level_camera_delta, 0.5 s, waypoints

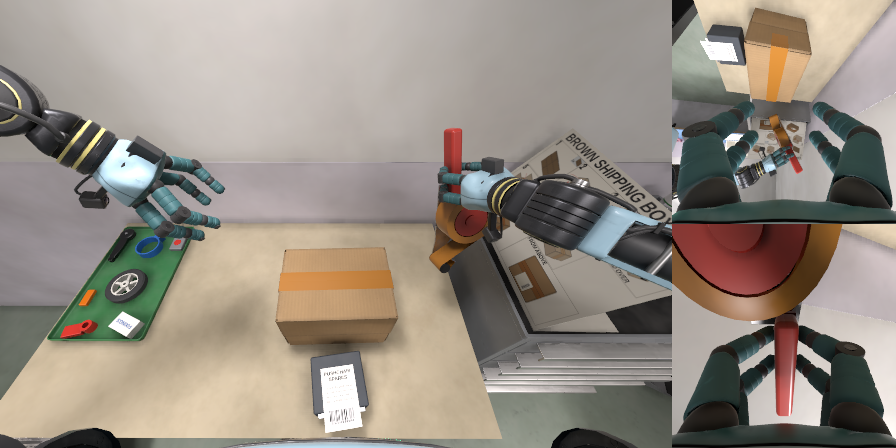R 239 323 398, -14 46 88, -97 13 -22, 15, tips 19 -14 130, 19 18 131, -19 17 130, -19 -14 130. L -206 285 273, 56 82 12, -21 0 98, 60, tips 18 38 131, 19 -38 131, -19 -38 131, -19 38 131. Base. Head 0 50. Camera 730, 0 76 65, 100 0 0

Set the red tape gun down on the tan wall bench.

R500650470428508493485t500526486i500456467m501457468r500540472 L500500500500500500499t501501501i500501500m500499500r500501500 B500500500
